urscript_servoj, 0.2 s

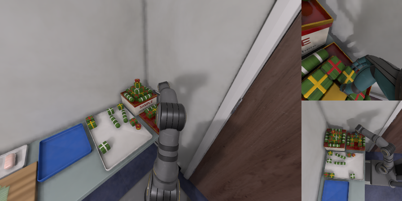R joints 50 22 7 86 -19 60 53, 385 -344 50, 0 31 -95, 1 -95 -31, 46, tips 13 10 105, 17 69 105, 4 69 105. Torso joints 373. Base. Camera 7 102 560, 62 -51 -59, -64 -77 0
servoj([0.8657, 0.3799, 0.1222, 1.5043, -0.3230, 1.0487, 0.9336])
rq_move(108)
set_thumb([0.013, 0.010, 0.105])
set_index([0.017, 0.069, 0.105])
set_middle([0.004, 0.069, 0.105])
set_torso([0.373])
set_base([0.000, 0.000, 0.0000])

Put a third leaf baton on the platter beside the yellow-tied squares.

servoj([0.8590, 0.3613, 0.1258, 1.5268, -0.3150, 1.0584, 0.9407])
rq_move(105)
set_thumb([0.013, 0.009, 0.105])
set_base([0.000, 0.000, 0.0003])
